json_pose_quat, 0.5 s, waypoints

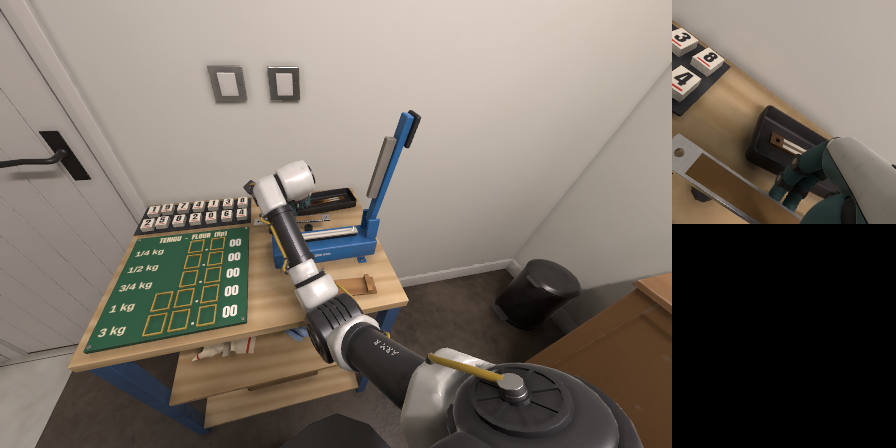R 638 -289 64, 0 0 -100, 91 -43 0, 24, tips 15 26 125, 24 65 125, 6 65 125, -10 41 60, -21 40 54. Base. Head -35 37. Camera 113 -52 555, 59 -45 -67, -56 -82 6
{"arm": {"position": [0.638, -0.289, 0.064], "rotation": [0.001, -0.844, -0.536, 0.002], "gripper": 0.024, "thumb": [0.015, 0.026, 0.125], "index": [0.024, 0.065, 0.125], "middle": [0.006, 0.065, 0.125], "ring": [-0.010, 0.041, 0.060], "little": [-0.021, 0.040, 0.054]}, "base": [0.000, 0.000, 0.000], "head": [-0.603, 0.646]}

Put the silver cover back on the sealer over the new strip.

{"arm": {"position": [0.560, -0.306, 0.113], "rotation": [0.001, -0.829, -0.560, 0.005], "gripper": 0.009, "thumb": [0.016, 0.035, 0.123], "index": [0.024, 0.061, 0.124], "middle": [0.006, 0.061, 0.124], "ring": [-0.010, 0.041, 0.059]}}
